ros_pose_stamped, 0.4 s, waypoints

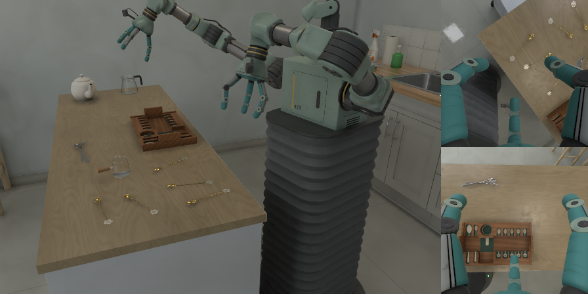R 478 -680 1336, 55 -18 -81, -62 -74 -26, 142, tips 0 -82 147, 71 41 147, -71 41 147. L 436 47 1248, 36 5 -93, 90 -30 33, 90, tips 0 57 147, 44 -25 147, -44 -25 147. Base. Camera 1084 877 1598, -51 -75 -41, -82 57 -1
right_pose: {position: {x: 0.4784, y: -0.6803, z: 1.3356}, orientation: {x: -0.881, y: 0.361, z: -0.304, w: 0.024}}
right_gripper: {position: 0.1421}
right_thumb: {thumb_x: 0.0000, thumb_y: -0.0818, thumb_z: 0.1467}
right_index: {index_x: 0.0707, index_y: 0.0408, index_z: 0.1467}
right_middle: {middle_x: -0.0707, middle_y: 0.0408, middle_z: 0.1467}
left_pose: {position: {x: 0.4365, y: 0.0470, z: 1.2482}, orientation: {x: 0.791, y: 0.583, z: 0.163, w: 0.086}}
left_gripper: {position: 0.0900}
left_thumb: {thumb_x: 0.0000, thumb_y: 0.0571, thumb_z: 0.1471}
left_index: {index_x: 0.0442, index_y: -0.0254, index_z: 0.1469}
left_middle: {middle_x: -0.0442, middle_y: -0.0254, middle_z: 0.1469}
base: {forward: 0.0000, left: 0.0000, turn_left: 0.000}

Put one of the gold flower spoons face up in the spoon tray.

right_pose: {position: {x: 0.4783, y: -0.6809, z: 1.3361}, orientation: {x: -0.881, y: 0.364, z: -0.302, w: 0.028}}
left_pose: {position: {x: 0.4467, y: 0.0618, z: 1.2442}, orientation: {x: 0.703, y: 0.676, z: 0.181, w: 0.125}}
left_gripper: {position: 0.0890}
left_thumb: {thumb_x: 0.0000, thumb_y: 0.0527, thumb_z: 0.1461}
left_index: {index_x: 0.0458, index_y: -0.0261, index_z: 0.1461}
left_middle: {middle_x: -0.0458, middle_y: -0.0260, middle_z: 0.1461}
